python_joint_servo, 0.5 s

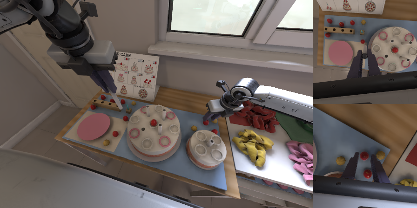R joints 84 40 -98 95 -103 70 -142, 531 -176 72, 20 7 -98, 33 -94 0, 36. L joints 110 61 -80 129 -81 103 -100, 381 254 311, 28 7 -96, 22 -98 -1, 14. Torso joints 307. Base. Camera 145 20 554, 64 17 -75, 26 -97 0
right.servo_j([1.470, 0.700, -1.705, 1.661, -1.802, 1.214, -2.471])
right.gripper.move(0.036)
left.servo_j([1.927, 1.071, -1.391, 2.253, -1.413, 1.805, -1.739])
left.gripper.move(0.014)
torso.move(0.307)
base.move(0.000, 0.000, 0.000)

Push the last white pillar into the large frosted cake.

left.servo_j([1.938, 0.862, -1.371, 2.348, -1.381, 1.781, -1.463])
left.gripper.move(0.000)
base.move(0.000, 0.000, -0.001)
